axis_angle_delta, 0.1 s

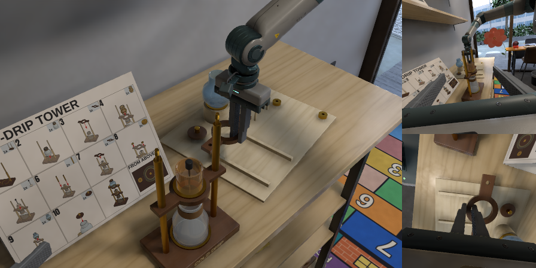R 593 -192 914, 0 0 -100, 100 -3 0, 15. L 484 358 1112, 19 -98 -10, -98 -19 0, 128. Camera 189 480 1611, 46 -59 -67, -78 -62 1

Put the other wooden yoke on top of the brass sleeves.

right position: 0.4 4.8 5.5; rotation: 0.20 0.24 -0.95 1.6; gripper: 0.0
left position: 0.0 0.1 0.0
